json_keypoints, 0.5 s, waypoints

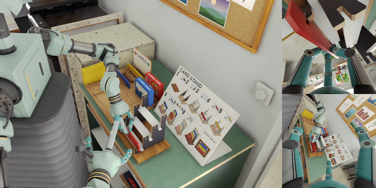R 423 -252 366, 8 99 -11, 97 -5 25, 142, tips 0 -82 147, 71 41 147, -71 41 147. L 448 19 100, 34 -43 -83, 81 58 3, 2, tips 0 11 146, 6 -6 144, -5 -6 145. Base. Camera 527 -797 1017, -2 76 -64, 100 3 1
{"right": {"points": [413.3, -370.4, 378.9, 344.2, -247.8, 344.9, 500.8, -255.2, 386.2], "thumb": [0.0, -81.9, 146.7], "index": [70.7, 40.8, 146.7], "middle": [-70.7, 40.8, 146.7]}, "left": {"points": [406.6, 70.3, 200.0, 456.7, 25.0, 100.2, 439.0, 12.3, 99.4], "thumb": [0.0, 10.9, 146.3], "index": [6.5, -5.6, 144.3], "middle": [-4.6, -5.5, 144.9]}, "base": [0.0, 0.0, 0.000]}

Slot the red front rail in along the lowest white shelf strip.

{"right": {"points": [413.5, -370.4, 378.9, 344.4, -247.8, 344.8, 501.0, -255.3, 386.3], "thumb": [0.0, -81.8, 146.7], "middle": [-70.7, 40.8, 146.8]}, "left": {"points": [406.7, 70.1, 182.6, 457.0, 24.9, 82.8, 439.2, 12.1, 82.1], "thumb": [0.0, -6.0, 136.4], "index": [-8.0, 4.8, 133.7], "middle": [10.0, 7.2, 133.5]}, "base": [0.1, 0.1, 0.000]}
